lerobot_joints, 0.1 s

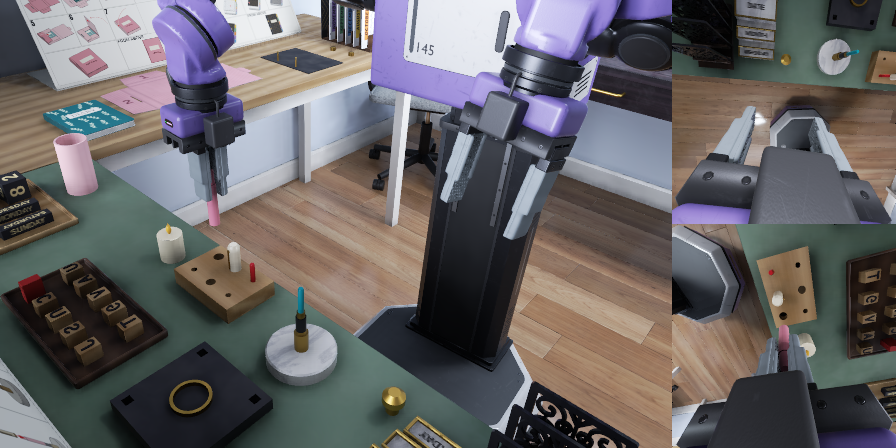R joints 113 41 61 103 -50 -87 -1, 501 -167 146, 1 0 -100, 99 -14 1, 14. L joints 144 56 45 123 -49 -79 67, 456 204 242, 22 -10 -97, -19 -98 6, 68. Torso joints 695. Base. Camera 925 370 528, -67 -50 -55, -61 79 3
{"right_j1.pos": 113.1, "right_j2.pos": 41.2, "right_j3.pos": 61.3, "right_j4.pos": 103.0, "right_j5.pos": -50.2, "right_j6.pos": -87.5, "right_j7.pos": -0.9, "right_grip.pos": 15, "left_j1.pos": 144.4, "left_j2.pos": 55.6, "left_j3.pos": 45.5, "left_j4.pos": 123.1, "left_j5.pos": -49.1, "left_j6.pos": -79.3, "left_j7.pos": 67.5, "left_grip.pos": 72, "t1.pos": 695.4, "forward.pos": 0.0, "left.pos": 0.0, "turn_left.pos": 0.0}

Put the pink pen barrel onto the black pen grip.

{"right_j1.pos": 115.0, "right_j2.pos": 39.4, "right_j3.pos": 65.3, "right_j4.pos": 100.5, "right_j5.pos": -43.8, "right_j6.pos": -94.4, "right_j7.pos": -10.9, "right_grip.pos": 0, "left_j1.pos": 138.5, "left_j2.pos": 58.3, "left_j3.pos": 46.1, "left_j4.pos": 128.7, "left_j5.pos": -67.2, "left_j6.pos": -65.3, "left_j7.pos": 63.8, "left_grip.pos": 64, "t1.pos": 694.8, "forward.pos": -0.1, "left.pos": 0.0, "turn_left.pos": 0.0}
